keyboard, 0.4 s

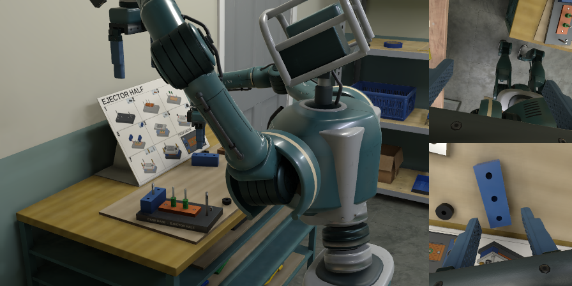R -50 619 1734, -1 100 -1, -11 -1 -99, 50. L -156 217 1071, 0 100 0, 51 0 86, 110. Base. Camera 713, 0 34 94, 100 0 0

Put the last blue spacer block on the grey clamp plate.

R> d1 f2 w4 e1
